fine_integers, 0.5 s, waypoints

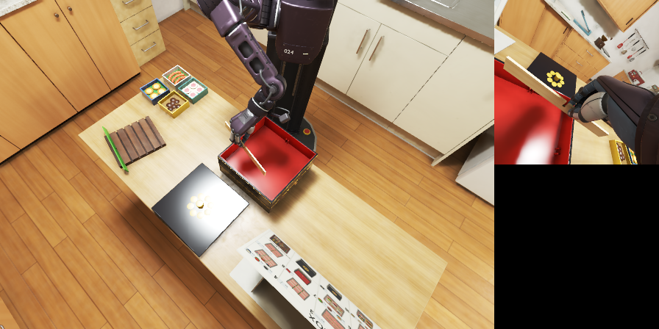R 539 -131 177, 7 -7 -100, 68 -73 9, 0, tips 12 33 105, 20 46 106, 5 47 105, -8 35 50, -18 34 45. Base. Camera 976 -43 879, -46 -7 -89, -18 98 2
53863,-13099,17702,28455,11128,593,37,1229,3322,10484,2044,4585,10550,528,4652,10530,-819,3467,4978,-1812,3385,4523,0,0,0

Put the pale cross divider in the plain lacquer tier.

52412,-5711,16322,28519,11023,576,0,1323,4089,10246,1968,4272,10443,535,4329,10407,-825,3475,4967,-1766,3333,4557,6,-12,1
